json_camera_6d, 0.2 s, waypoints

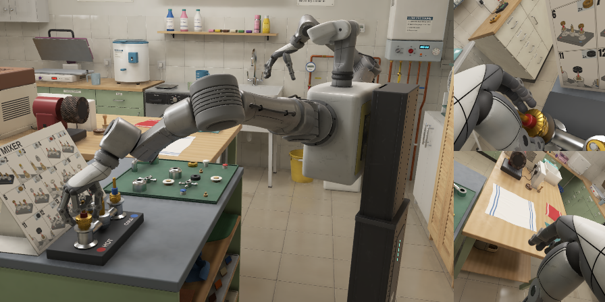R 227 -323 1905, -1 96 28, -86 -16 49, 104, tips 9 -10 133, 25 112 135, 7 113 135, -11 113 131. L -371 168 1139, -2 96 29, 79 -16 59, 45, tips 14 -20 134, 25 -81 135, 7 -81 135, -11 -43 71. Base. Camera 1464, 2 -96 -28
{"right": {"position": [0.227, -0.323, 1.905], "rotation": [-0.518, 0.234, -0.822, -0.855, -0.158, 0.494], "gripper": 0.104, "thumb": [0.009, -0.010, 0.133], "index": [0.025, 0.112, 0.135], "middle": [0.007, 0.113, 0.135], "ring": [-0.011, 0.113, 0.131]}, "left": {"position": [-0.371, 0.168, 1.139], "rotation": [-0.615, -0.247, 0.749, 0.788, -0.163, 0.593], "gripper": 0.045, "thumb": [0.014, -0.020, 0.134], "index": [0.025, -0.081, 0.135], "middle": [0.007, -0.081, 0.135], "ring": [-0.011, -0.043, 0.071]}, "base": [0.000, 0.000, 0.000]}

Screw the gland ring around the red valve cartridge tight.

{"right": {"position": [0.227, -0.323, 1.905], "rotation": [-0.518, 0.233, -0.823, -0.855, -0.159, 0.493], "gripper": 0.104, "thumb": [0.009, -0.010, 0.133], "index": [0.025, 0.112, 0.135], "middle": [0.007, 0.113, 0.135], "ring": [-0.011, 0.113, 0.131]}, "left": {"position": [-0.372, 0.168, 1.139], "rotation": [-0.896, -0.140, 0.421, 0.443, -0.243, 0.863], "gripper": 0.044, "thumb": [0.014, -0.021, 0.134], "index": [0.025, -0.079, 0.135], "middle": [0.007, -0.080, 0.135], "ring": [-0.011, -0.043, 0.071]}, "base": [0.000, 0.000, 0.000]}
